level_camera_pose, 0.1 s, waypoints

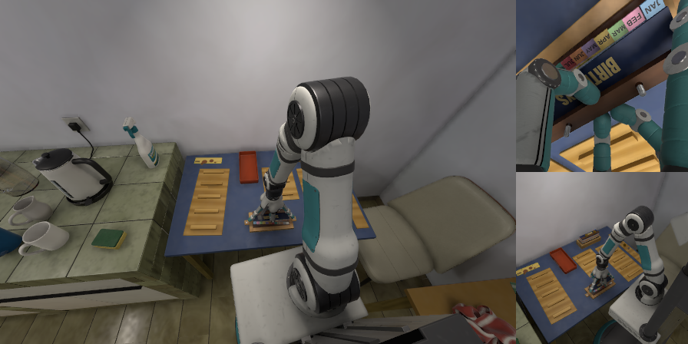R 60 790 408, -1 100 0, -8 0 100, 17, tips 0 -17 132, 98 -32 141, 10 13 132, -9 13 132, -99 -32 141. Base. Camera 844, 0 77 64, 100 0 0
R515697352499600500492500600017t500500500i500500500m500500500r500500500l500500500 B500500500

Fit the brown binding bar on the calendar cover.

R515698352499600500492500600017t500499500i502500500l499500500
